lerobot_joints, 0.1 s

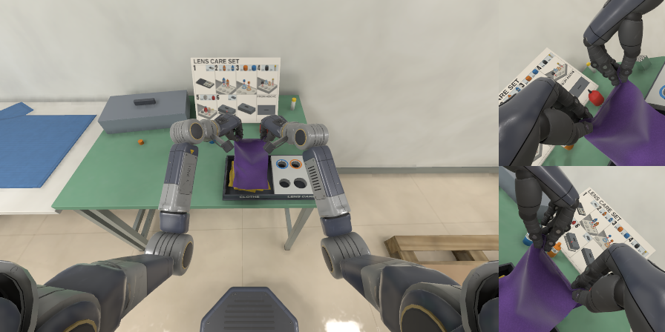R joints 5 33 -18 85 26 -58 -16, 634 -55 1004, 33 19 -92, 80 46 38, 0, tips 13 40 125, 21 51 126, 4 52 125, -12 46 121, -28 89 109. L joints -7 34 1 82 -152 63 150, 634 43 1006, 31 -22 -92, -75 54 -38, 0, tips 16 -41 125, 23 -53 127, 4 -51 126, -12 -48 121, -28 -49 109. Torso joints 644. Base. Head 0 52. Camera 110 0 1499, 62 0 -79, 0 -100 0
{"right_j1.pos": 5.1, "right_j2.pos": 33.2, "right_j3.pos": -17.9, "right_j4.pos": 84.7, "right_j5.pos": 25.9, "right_j6.pos": -58.3, "right_j7.pos": -16.1, "right_grip.pos": 0, "right_thumb_x.pos": 13.5, "right_thumb_y.pos": 39.9, "right_thumb_z.pos": 125.0, "right_index_x.pos": 21.0, "right_index_y.pos": 50.8, "right_index_z.pos": 125.7, "right_middle_x.pos": 4.3, "right_middle_y.pos": 52.3, "right_middle_z.pos": 125.1, "right_ring_x.pos": -12.3, "right_ring_y.pos": 46.1, "right_ring_z.pos": 120.7, "right_little_x.pos": -27.9, "right_little_y.pos": 88.5, "right_little_z.pos": 109.4, "left_j1.pos": -7.4, "left_j2.pos": 34.2, "left_j3.pos": 1.0, "left_j4.pos": 82.0, "left_j5.pos": -152.3, "left_j6.pos": 63.2, "left_j7.pos": 150.2, "left_grip.pos": 0, "left_thumb_x.pos": 16.2, "left_thumb_y.pos": -41.0, "left_thumb_z.pos": 125.0, "left_index_x.pos": 22.6, "left_index_y.pos": -53.3, "left_index_z.pos": 126.5, "left_middle_x.pos": 3.9, "left_middle_y.pos": -51.0, "left_middle_z.pos": 125.7, "left_ring_x.pos": -12.2, "left_ring_y.pos": -47.6, "left_ring_z.pos": 120.5, "left_little_x.pos": -27.8, "left_little_y.pos": -49.1, "left_little_z.pos": 109.5, "t1.pos": 644.1, "forward.pos": 0.0, "left.pos": 0.0, "turn_left.pos": 0.0, "pan.pos": 0.0, "tilt.pos": 51.6}

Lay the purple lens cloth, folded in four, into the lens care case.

{"right_j1.pos": 4.9, "right_j2.pos": 33.9, "right_j3.pos": -17.8, "right_j4.pos": 81.3, "right_j5.pos": 26.7, "right_j6.pos": -56.4, "right_j7.pos": -17.4, "right_grip.pos": 1, "right_thumb_x.pos": 16.5, "right_thumb_y.pos": 57.4, "right_thumb_z.pos": 118.6, "right_index_x.pos": 19.9, "right_index_y.pos": 40.4, "right_index_z.pos": 121.7, "right_middle_x.pos": 4.5, "right_middle_y.pos": 48.3, "right_middle_z.pos": 123.2, "right_ring_x.pos": -12.4, "right_ring_y.pos": 46.2, "right_ring_z.pos": 120.7, "right_little_x.pos": -27.6, "right_little_y.pos": 89.4, "right_little_z.pos": 109.5, "left_j1.pos": -7.1, "left_j2.pos": 34.7, "left_j3.pos": 1.1, "left_j4.pos": 78.7, "left_j5.pos": -151.3, "left_j6.pos": 60.9, "left_j7.pos": 148.1, "left_grip.pos": 0, "left_thumb_x.pos": 16.2, "left_thumb_y.pos": -58.2, "left_thumb_z.pos": 118.4, "left_index_x.pos": 20.5, "left_index_y.pos": -41.5, "left_index_z.pos": 122.1, "left_middle_x.pos": 4.1, "left_middle_y.pos": -46.8, "left_middle_z.pos": 124.0, "left_ring_x.pos": -12.1, "left_ring_y.pos": -48.0, "left_ring_z.pos": 121.4, "left_little_x.pos": -27.7, "left_little_y.pos": -49.0, "left_little_z.pos": 109.5, "t1.pos": 644.1, "forward.pos": 0.0, "left.pos": 0.0, "turn_left.pos": 0.0, "pan.pos": 0.1, "tilt.pos": 51.5}
